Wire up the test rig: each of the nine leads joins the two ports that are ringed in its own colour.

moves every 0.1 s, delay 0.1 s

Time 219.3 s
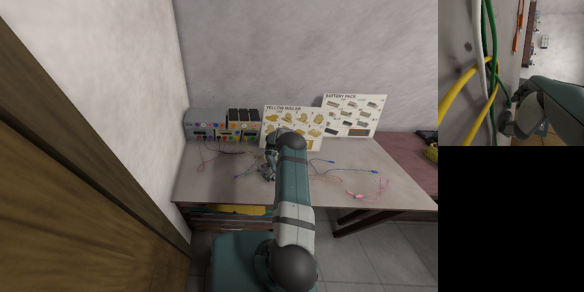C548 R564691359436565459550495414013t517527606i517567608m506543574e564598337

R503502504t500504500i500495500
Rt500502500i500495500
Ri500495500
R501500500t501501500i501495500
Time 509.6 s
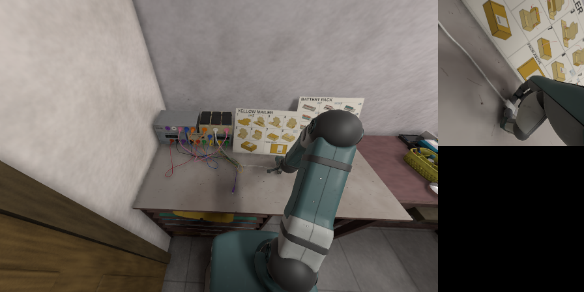C548 R592692374520598499513499599005t518532606i518560608m506545566e568560313

R497501500500489491500
R495501499501483486500m500499502
R493501499502480482500
R491500499503479480500
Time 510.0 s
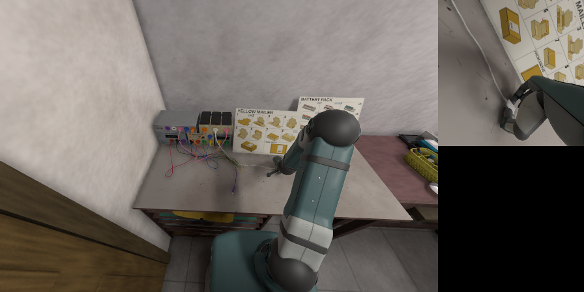C548 R591692374534594504495497600004t518532606i518560608m506544567e567560314

R490500499505479478500
R490501499508480477500
R491501498509483477500
R492501498508487481500
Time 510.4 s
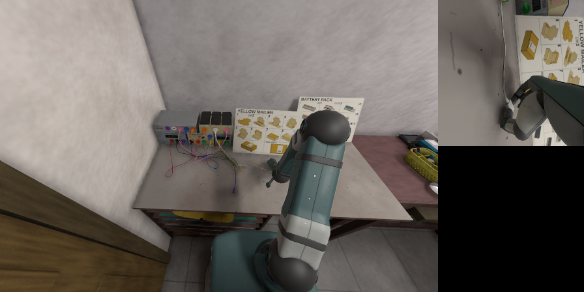C548 R589692375555581521469496595004t518532606i518560608m506543568e565562317

R494501499507491486500i501496498m500501499
R496500500505495492500
hold
Rm500500499
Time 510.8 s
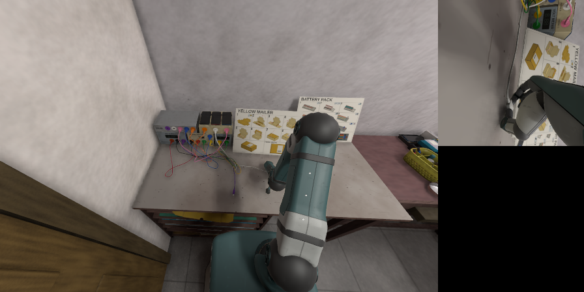C548 R586691375566565538455495589005t518532606i518560608m506544567e564567321

Ri500497499
Rm500500501
hold
R500501500
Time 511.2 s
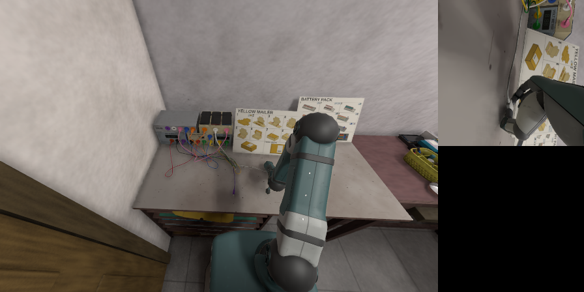C548 R586691375566565538455494589005t518532606i518560608m506544566e564567321

hold
hold
Rt500500499i500498499
Rt500500499i500499500
R500500500t500499500i500501500
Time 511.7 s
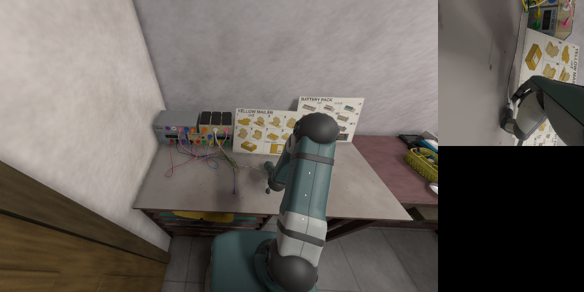C548 R586691375566565538455494589005t517532606i518560608m506544567e564568321

Rt500497500i500503500
hold
Ri500502500
Ri499502500m500500501
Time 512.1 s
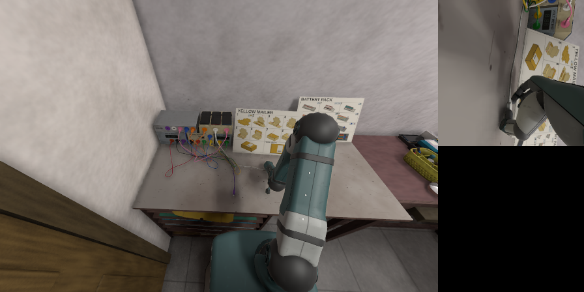C548 R586691375566565538455494589009t517530606i518562608m506544567e564567321

Rm500499503
R500499500t500501500m500499505
Ri500500499
Rm500500503
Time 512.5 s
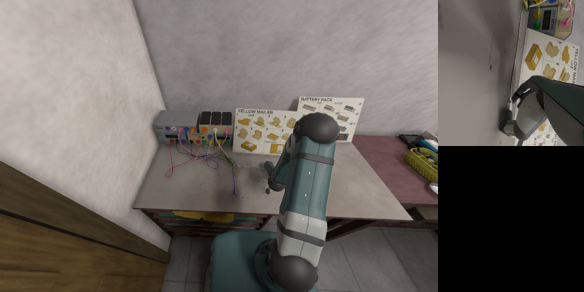C548 R586691375566565538455494589010t517529606i517564608m506543570e564567321

R499500499
R498501499t500505500i500495500m500500502
R499503499
R500503500t500503500i500498500
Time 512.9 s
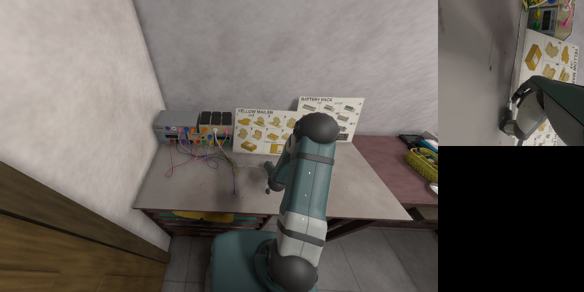C548 R586691375566565538455494589008t517530606i518564608m506543573e564567321

R501503500t501505498i501495497m500500499
R501502501t503511494i503488492m500500497
R501502501t504517491i504483490
Ri503485491m500500497
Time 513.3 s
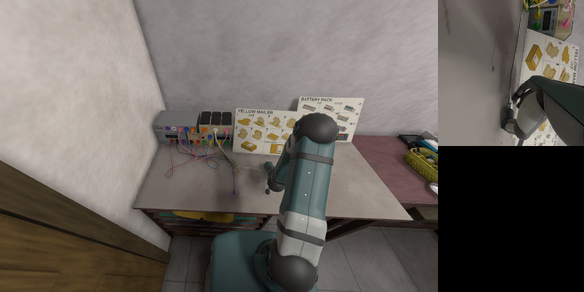C548 R586692375566565538455494589004t516533605i518561607m507543573e564568322

Rt504518491i503484492m500500497
Rm500500497
R501502501m500500497
Rm500500497
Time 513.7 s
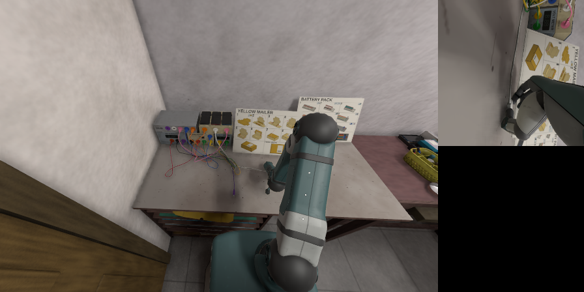C548 R586691375566565538455494589004t516533606i518561607m507543569e564568322

R501501501
R499493501t504517491m500500497
R495484500499499500500
R483474499496495500500t502515491i502487493m500501497
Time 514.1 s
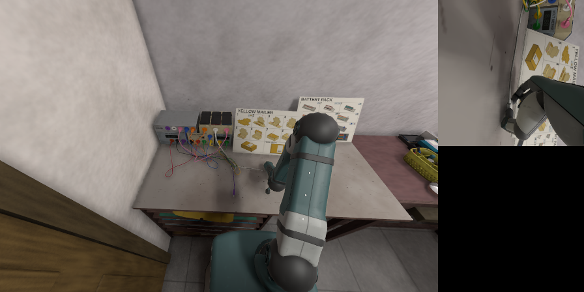C548 R586691375566565538455494589004t518533606i518560607m507543566e564567321

R469470497493492499500t501511494i501491496
R457474496491488499500t501507496i501495498m500501498
R451482495490486499500t501509495i501493497m500501499
R448489496491486499500t501510494i501492496
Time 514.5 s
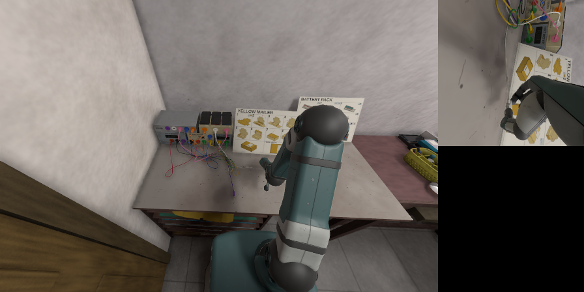C548 R575680374562568539445502584004t518533607i518560607m507544563e556555311

R446493496493486499500t501512493i502490495
R445495496495486499500t501513492i502489494
R444496495497486500500t502515491i503487493
R444497495498486500500t502516491
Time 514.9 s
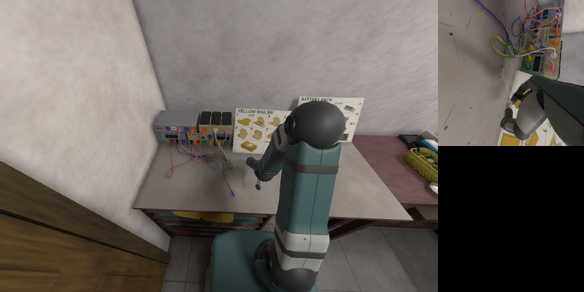C548 R554677372555571543430511571004t518533606i518560607m507545562e546549304

R444498495499486500500t502517490i503485492
R445499495500486500500
R444499493500486500500
R444499492500486500500
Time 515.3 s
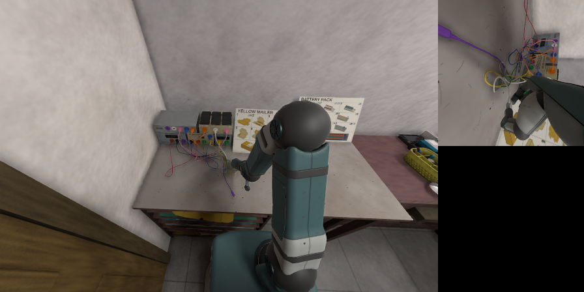C548 R532676370546572552418513555004t518533607i518560608m507545562e537548302

R445499492500486501500
R445499491500487501500
R445499491500487501500
R445499490500487500500
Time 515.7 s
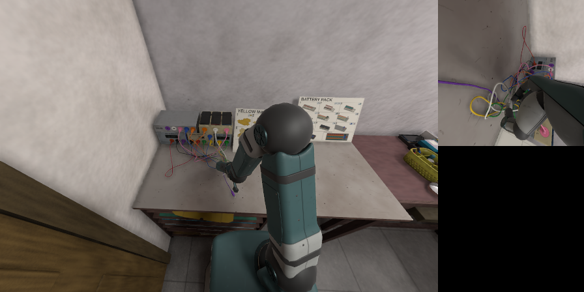C548 R510675368536572560409513539004t518533607i518560608m507545562e529548300

R445499490500487500500
R445499490500488501500
R445499490500488501500
R446499489500488500500
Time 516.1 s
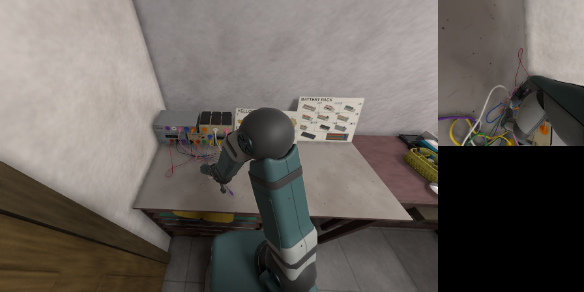C548 R488675365524572565403513522004t518533607i518560608m507545562e521549298

R449499489500489500500
R458499491500492501500
R470499493500495501500t502515491i503486492
R484500496500497500500t501512494i502490495
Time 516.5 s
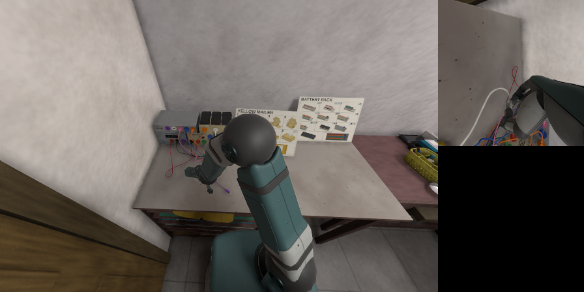C548 R470674362516571568401513509004t518533607i518560608m507545562e514551296

Rt501508496i500493497
hold
R499499499
hold
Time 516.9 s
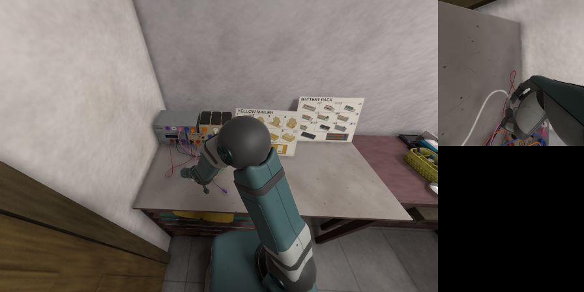C548 R465674360513572569401513505004t517533607i519560608m507545562e512552296

hold
hold
R500499499
hold
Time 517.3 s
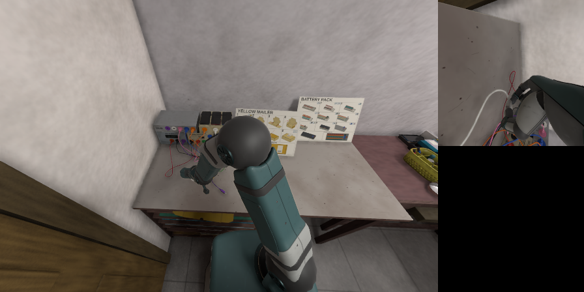C548 R464674360513572569401513505004t518533607i519560608m507545562e512551296

R500500500500500500500
hold
R500500500
hold
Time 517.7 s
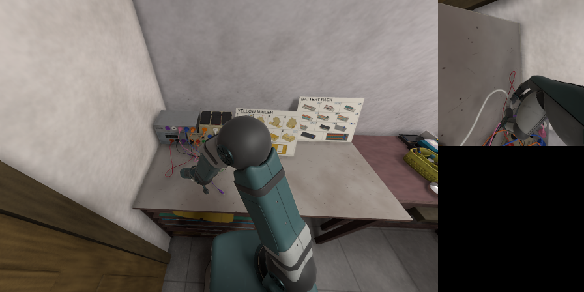C548 R464674360513572569401513505004t518533607i519560608m507545562e512551295

hold
hold
hold
hold
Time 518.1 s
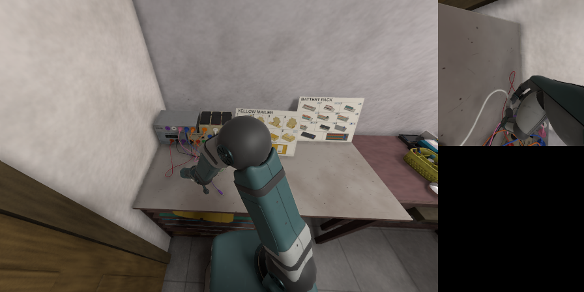C548 R464674360513572569401513505004t518533607i519560608m507545562e512551295

hold
hold
hold
hold
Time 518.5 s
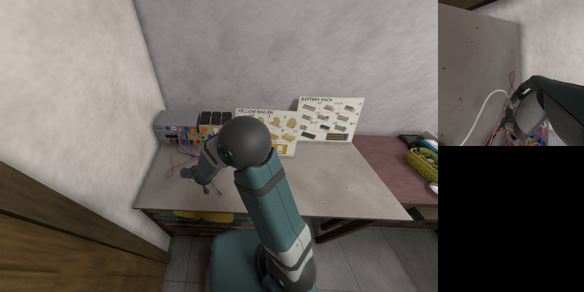C548 R464674360513572569401513505004t518533607i519560608m507545562e512551295

hold
hold
hold
hold
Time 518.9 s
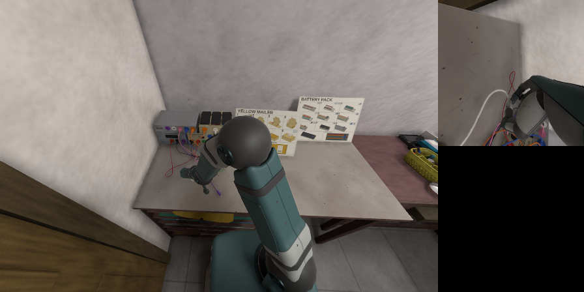C548 R464674360513572569401513505004t518533607i519560608m507545562e512551295

hold
hold
hold
hold
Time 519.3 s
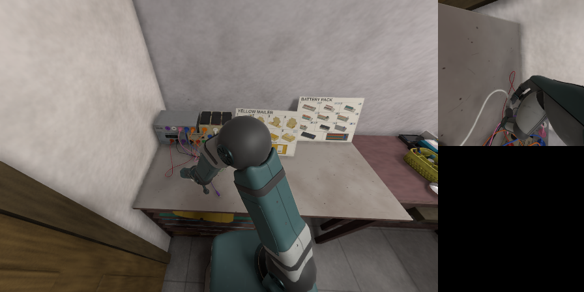C548 R464674360513572569401513505004t518533607i519560608m507545562e512551295

hold
Rt502508496i500493497
hold
hold
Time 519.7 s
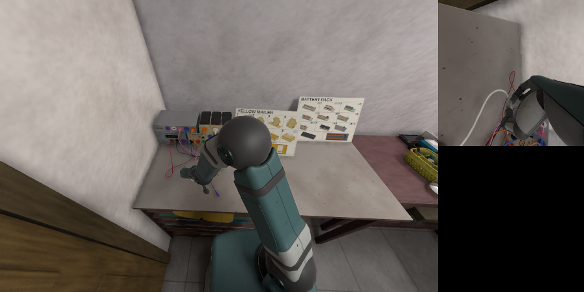C548 R464674360513572569401513505004t518533607i519560608m507545562e512551295

hold
hold
hold
hold
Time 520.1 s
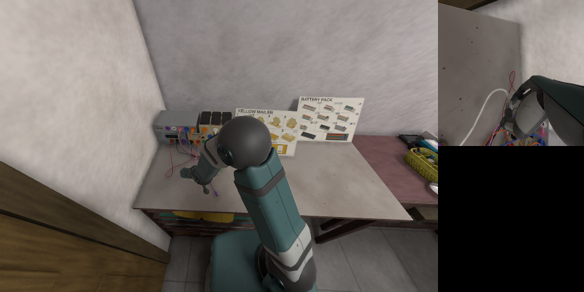C548 R464674360513572569401513505004t519533607i518560608m507545562e512551295

hold
hold
hold
hold
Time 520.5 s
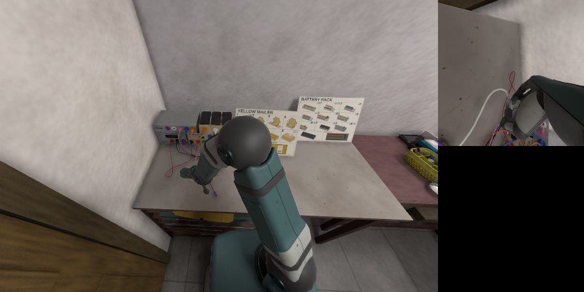C548 R464674360513572569401513505004t519533607i518560608m507545562e512551295

hold
hold
hold
hold
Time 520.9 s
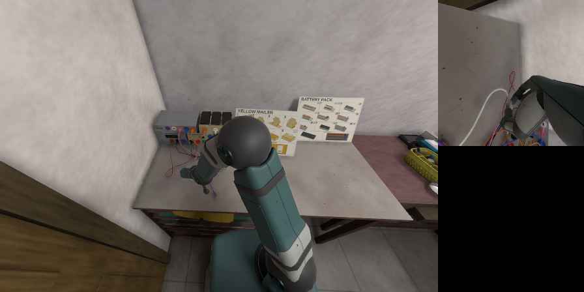C548 R464674360513572569401513505004t519533607i518560608m507545562e512551295

hold
hold
hold
hold
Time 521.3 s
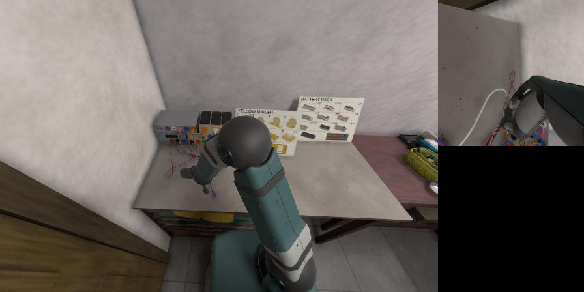C548 R464674360513572569401513505004t519533607i518560608m507545562e512551295

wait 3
Rt501509495
R499499501t501510495i501492496
R494496504
R487491508
R479486514500499501500
R474483519
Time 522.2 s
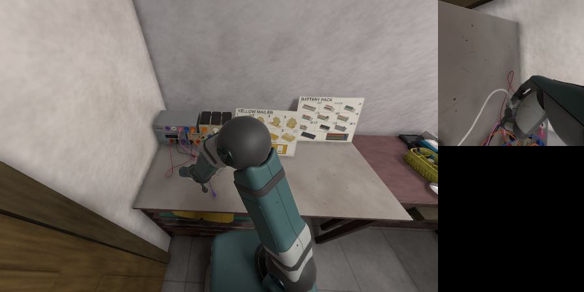C548 R462672362512572568401512505004t519533607i518560608m507545562e512551295

R472482522501499501500
R472482523t501511494i502491496
R472482524501499500500t501513493i502490495
R473483526t501515491i502488493
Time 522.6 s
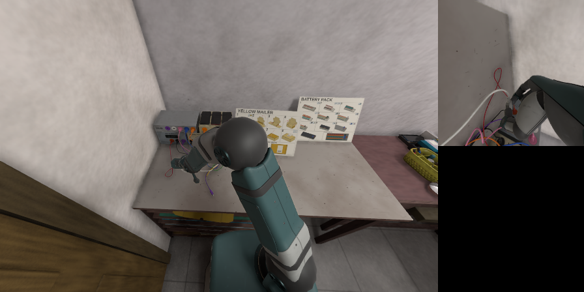C548 R451665370510571569401511503004t519533607i518560608m507545562e510552296

R475485528501500501500t502516490i503486492
R477485530t502518489i503484491
R479487532500501501500t502520488i502483489
R481488534500502501500i498483489
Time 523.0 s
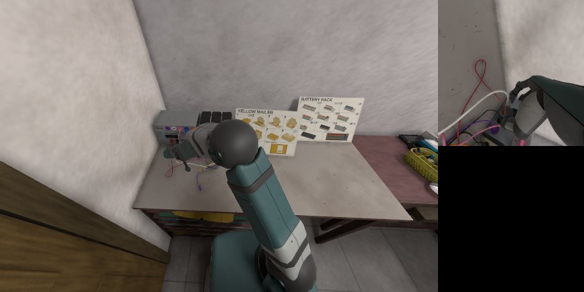C548 R441659382510571570401511503003t518534606i524560608m507545562e507556299

R483490535
R485490536501502501500
R486492538501502501500
R488495539501502500500
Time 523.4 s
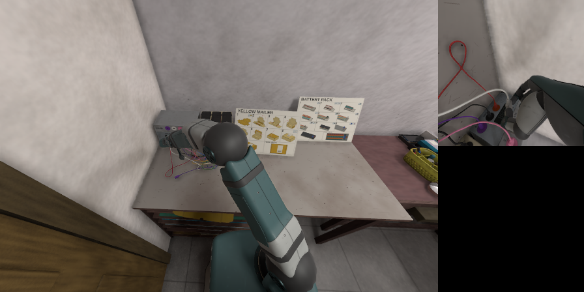C548 R434655396512571569401511506004t518534607i518560608m507545562e504563305

R490499539501502500500
R493501538501503501500
R496503532
R498503523500502500500
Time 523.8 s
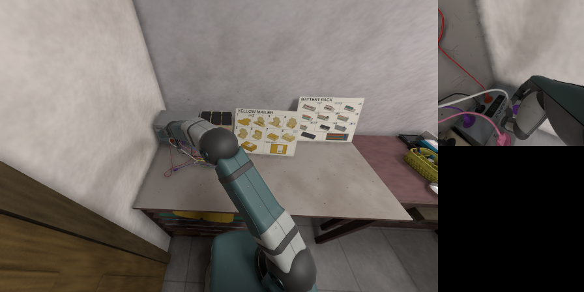C548 R430654412514571569401510510004t518534607i518560608m507545562e501574313

R500502513
hold
R500500500501500501500t503516490i503486491
Rt502512493i502490494m500501499
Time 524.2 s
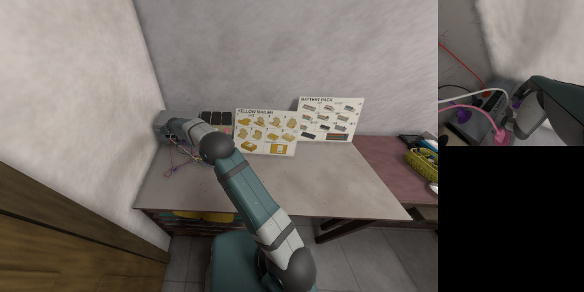C548 R429655419515571569401511511004t518534607i518560608m507545562e500579317

Rt502509495i502492496
hold
R501500500m500499501
hold
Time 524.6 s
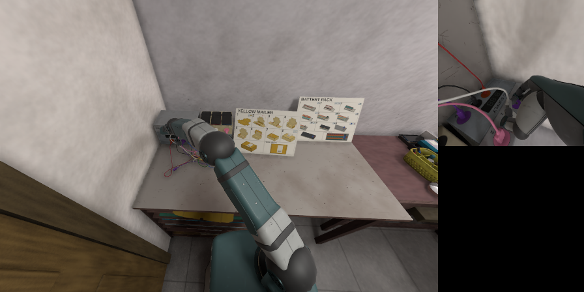C548 R429655419515570569401510512005t519534607i518560608m507546561e500579316

hold
hold
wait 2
R500500503501498498500
R499501506502497496500
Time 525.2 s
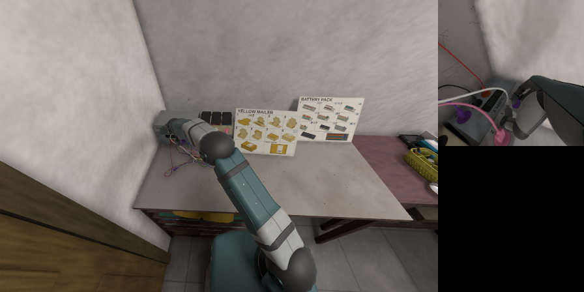C548 R429655419515570570401510511004t519534607i519560608m507545562e500579317

R499501508502497496500
R500500508502498498500
R500500506501499499500
R500500505
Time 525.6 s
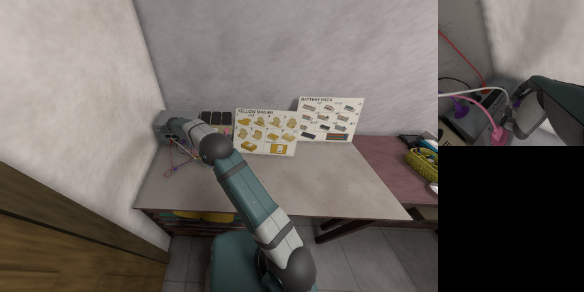C548 R429655422516568572401514508004t519534607i519560608m507545562e499582318

R500499504500500500500
R501499503
R500500503t500511494i501490495
R500499503t500513493i501488494
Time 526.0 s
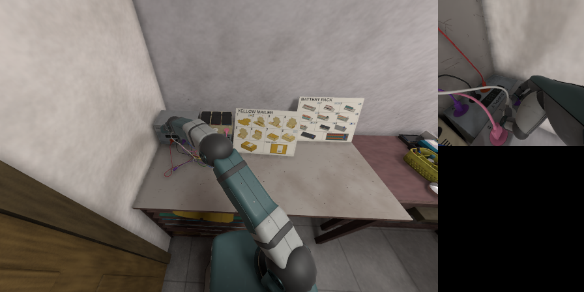C548 R429655423516568572401514508004t520533606i519560608m507545562e499583319

R500499504500501501500t500515492i502487493
R500499504501502503500t500517490i503485491
R500500504501502504500t501519489i504484491
R500501504501502503500t501520488i503483489
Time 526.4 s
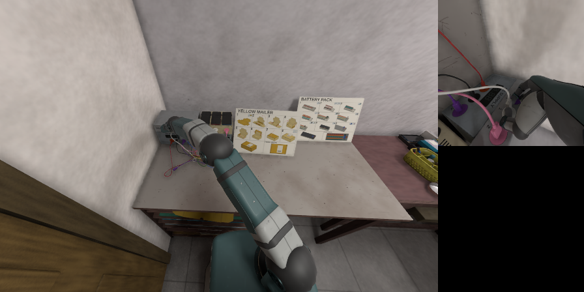C548 R429654424515567572401512510004t520533606i520560608m507545562e499583319

Ri503483490
hold
hold
R501501504
R501502505
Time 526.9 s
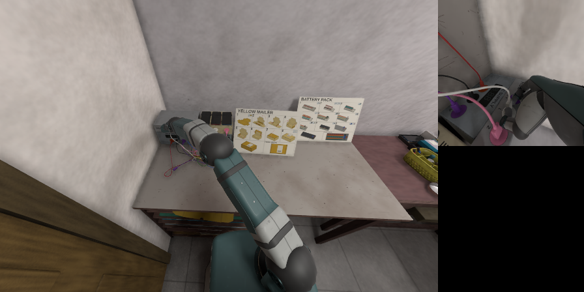C548 R429654424515567572401510511004t520533606i518560608m507545562e499583319

R501502505
hold
R501501503
hold
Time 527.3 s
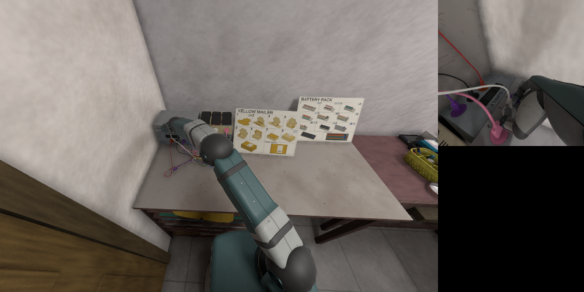C548 R429655425515567572401510511004t520533606i518560608m507545562e499584319

hold
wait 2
R501501502501500500500t499518490i503484491
R501501502502499500500t498514492i502487493
R501500502503498499500t498511494i502490495
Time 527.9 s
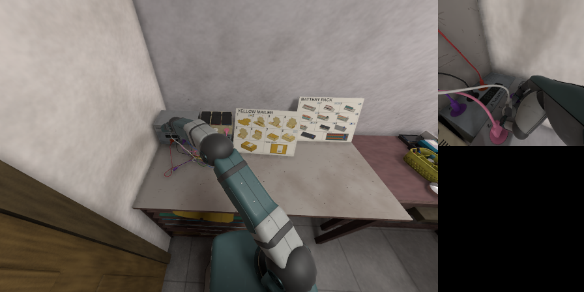C548 R429655425515567573401510511004t520533606i519560608m507545562e499584319

R501500502503498499500t498510495i501491496
R502499503503498499500t498508496i502493497
R502499502503498499500t498507496i501493497
Rt498506497i501494498
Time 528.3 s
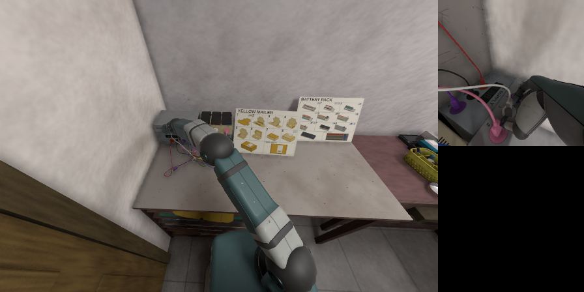C548 R430654425514563576401511508004t519533606i518560608m507545562e500583319

hold
Ri501495498
Rt498505498
Rt498507497i501493497m500500501
Rt499513494i502488494m500500502
R501499503t501519489i504482489
R501500505m500500501
R501500506m500500499
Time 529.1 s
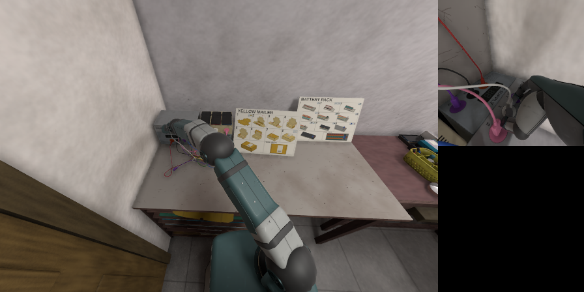C548 R430654425514562577401512508004t518534606i518561608m507545564e500582319

R502501508500501500500
R502501509
R502501509
R502502510
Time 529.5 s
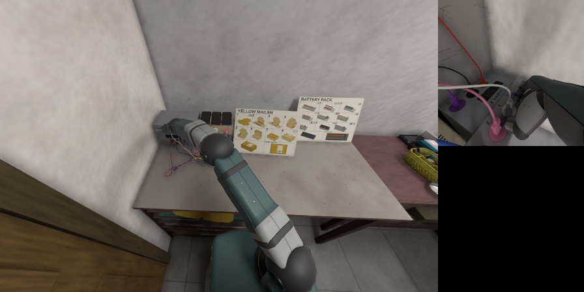C548 R430655426514563577401512508004t519533606i518561607m507545563e499584320

hold
hold
hold
R501502508
R501502509
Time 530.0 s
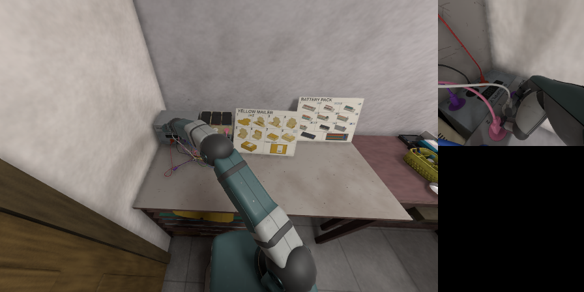C548 R430655427514562577401512508004t519533606i518560607m507545563e499584320

R502502510
hold
hold
R502502507t500515493i503487494
R501502504t500505498i501495498
